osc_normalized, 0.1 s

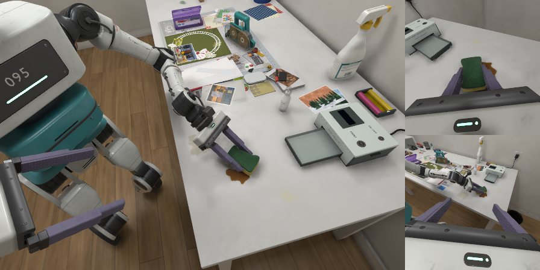R 410 -65 266, 25 80 -54, 93 -35 -9, 128. L 587 237 20, 82 -5 -58, -6 -100 0, 54. Camera 704 -105 635, -37 48 -80, 85 51 -9

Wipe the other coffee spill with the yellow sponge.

[0.000, 0.000, 0.000, 0.000, 0.000, 0.000, -1.00, -0.004, -0.081, -0.004, 0.000, 0.000, 0.000, 0.19]
